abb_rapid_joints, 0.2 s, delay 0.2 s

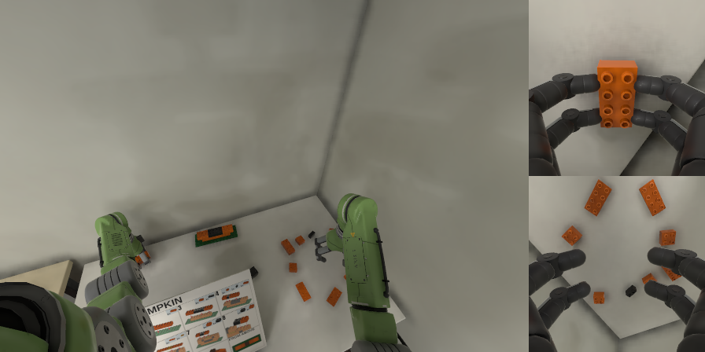R joints -3 -26 77 60 124 143 37, 461 -177 941, 0 0 -100, 0 100 0, 55, tips 18 -35 135, 18 35 135, -18 35 135, -18 -35 135. L joints 46 29 15 36 151 95 -27, 438 572 760, 0 0 -100, 68 74 0, 26, tips 18 21 130, 18 -21 130, -18 -21 129, -18 21 129. Torso joints 763. Base. Camera 115 14 1614, 72 9 -69, 13 -99 0
T_ROB_R: MoveAbsJ [-2.8,-25.7,76.7,59.5,123.9,142.9,36.7], vmax, fine, tool0;
T_ROB_R: g_MoveTo 54.6;
T_ROB_R: Set_thumb [18.4,-35.2,135.1];
T_ROB_R: Set_index [18.4,35.4,135.3];
T_ROB_R: Set_middle [-18.4,35.4,135.3];
T_ROB_R: Set_ring [-18.4,-35.4,135.3];
T_ROB_L: MoveAbsJ [46.3,28.7,14.8,36.0,151.4,95.1,-27.5], vmax, fine, tool0;
T_ROB_L: g_MoveTo 26.0;
T_ROB_L: Set_thumb [18.3,20.8,129.9];
T_ROB_L: Set_index [18.4,-21.2,129.6];
T_ROB_L: Set_middle [-18.4,-20.9,129.4];
T_ROB_L: Set_ring [-18.4,21.0,129.4];
Set_torso [762.9];
Set_base [0.0,0.0,0.0];

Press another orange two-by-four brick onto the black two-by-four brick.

T_ROB_R: MoveAbsJ [-2.9,-25.7,76.7,59.5,123.8,142.9,36.8], vmax, fine, tool0;
T_ROB_R: g_MoveTo 55.0;
T_ROB_R: Set_thumb [18.4,-35.2,135.0];
T_ROB_R: Set_index [18.4,36.2,135.5];
T_ROB_R: Set_middle [-18.4,36.2,135.5];
T_ROB_R: Set_ring [-18.4,-36.2,135.5];
T_ROB_L: MoveAbsJ [32.2,16.7,27.2,46.5,144.4,110.1,-30.1], vmax, fine, tool0;
T_ROB_L: g_MoveTo 11.2;
T_ROB_L: Set_thumb [18.5,7.7,122.8];
T_ROB_L: Set_index [18.4,-1.2,119.7];
T_ROB_L: Set_middle [-18.4,-1.2,118.4];
T_ROB_L: Set_ring [-18.4,1.0,118.7];
Set_base [-0.1,0.1,0.0];
